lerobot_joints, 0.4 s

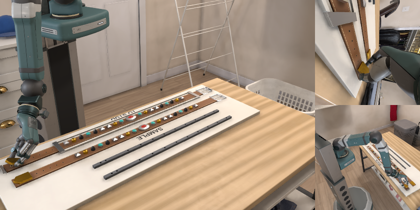R joints 59 68 100 -42 -57, 357 -537 760, -20 -65 -73, 95 -30 1, 18, tips 15 23 124, 15 67 125, 7 44 65. Torso joints 682. Base. Camera 1165 -978 1382, -48 74 -47, 84 55 0
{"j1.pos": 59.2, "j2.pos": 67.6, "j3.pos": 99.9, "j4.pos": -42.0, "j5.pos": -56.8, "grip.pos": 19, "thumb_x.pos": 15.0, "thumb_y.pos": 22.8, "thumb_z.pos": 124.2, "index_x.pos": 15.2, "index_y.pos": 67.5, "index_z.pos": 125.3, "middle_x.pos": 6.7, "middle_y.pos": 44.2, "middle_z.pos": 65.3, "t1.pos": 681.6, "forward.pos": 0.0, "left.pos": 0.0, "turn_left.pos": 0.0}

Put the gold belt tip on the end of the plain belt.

{"j1.pos": 59.5, "j2.pos": 68.6, "j3.pos": 98.7, "j4.pos": -41.8, "j5.pos": -56.9, "grip.pos": 3, "thumb_x.pos": 15.8, "thumb_y.pos": 29.5, "thumb_z.pos": 122.9, "index_x.pos": 15.9, "index_y.pos": 60.5, "index_z.pos": 123.4, "middle_x.pos": 6.7, "middle_y.pos": 44.2, "middle_z.pos": 65.2, "t1.pos": 681.6, "forward.pos": 0.0, "left.pos": 0.0, "turn_left.pos": 0.0}
